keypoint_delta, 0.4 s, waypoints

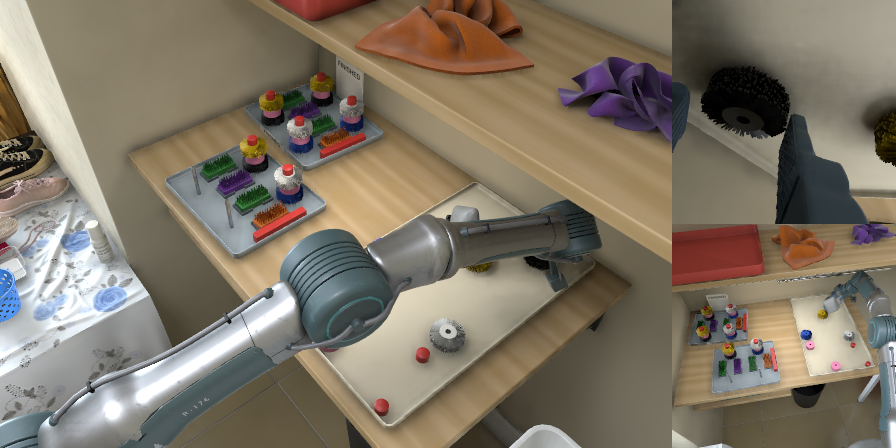R 345 785 725, 7 80 59, -99 0 12, 63. Base. Camera 816, -1 70 71, 100 1 0

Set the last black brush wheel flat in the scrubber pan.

R501506503501499501501499501 B500500500
